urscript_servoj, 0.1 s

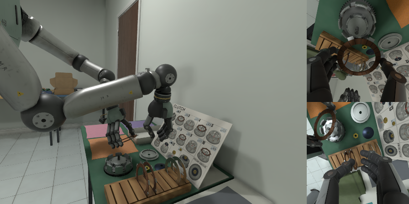R joints 23 -8 2 91 8 -111 8, 586 -163 218, 4 19 -98, 97 -25 -1, 13, tips 0 -16 145, 23 15 147, 0 15 147, -23 14 147. L joints 59 28 -90 100 -46 -34 0, 504 -23 151, 29 -37 -88, 79 62 1, 105, tips 0 65 145, 23 -60 146, 0 -58 147, -23 -60 147. Torso joints 925. Base. Camera 296 -658 458, 46 86 -19, 89 -46 7
servoj([0.3946, -0.1408, 0.0377, 1.5942, 0.1381, -1.9419, 0.1370]) # right
rq_move(228) # right
set_thumb([0.000, -0.016, 0.145]) # right
set_index([0.023, 0.015, 0.147]) # right
set_middle([0.000, 0.015, 0.147]) # right
set_ring([-0.023, 0.014, 0.147]) # right
servoj([1.0357, 0.4876, -1.5769, 1.7425, -0.8101, -0.5904, -0.0052]) # left
rq_move(42) # left
set_thumb([0.000, 0.065, 0.145]) # left
set_index([0.023, -0.060, 0.146]) # left
set_middle([0.000, -0.058, 0.147]) # left
set_ring([-0.023, -0.060, 0.147]) # left
set_torso([0.925])
set_base([0.000, 0.000, 0.0000])

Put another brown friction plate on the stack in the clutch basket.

servoj([0.4214, -0.1198, 0.0345, 1.5188, 0.1084, -1.9049, 0.1009]) # right
rq_move(229) # right
set_thumb([0.000, -0.015, 0.145]) # right
set_index([0.023, 0.014, 0.147]) # right
set_ring([-0.023, 0.015, 0.147]) # right
servoj([1.0803, 0.4010, -1.5749, 1.6696, -1.0089, -0.5553, 0.0874]) # left
rq_move(73) # left
set_thumb([0.000, 0.060, 0.146]) # left
set_index([0.023, -0.056, 0.147]) # left
set_middle([0.000, -0.057, 0.147]) # left
set_ring([-0.023, -0.056, 0.147]) # left
set_base([0.000, 0.000, 0.0001])
